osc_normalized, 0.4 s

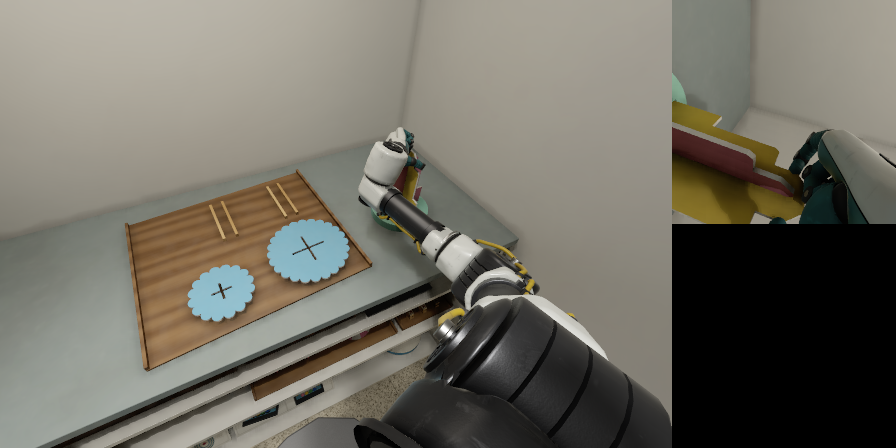R 414 -718 202, -28 -84 -46, 94 -34 4, 26, tips 16 19 107, 16 76 107, 7 45 63, -10 43 56, -22 42 51. Base. Head -45 45. Camera 50 -64 678, 50 -50 -71, -71 -71 0

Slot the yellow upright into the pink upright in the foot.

[0.031, -0.010, -0.048, 0.010, 0.047, -0.015, 0.77, 0.000, 0.000, 0.000, 0.000, 0.000, 0.000, 0.000, 0.000, 0.000, 0.000, 0.000, 0.000, 0.000, 0.000, 0.000, 0.000, 0.000, 0.000, 0.000, 0.000]
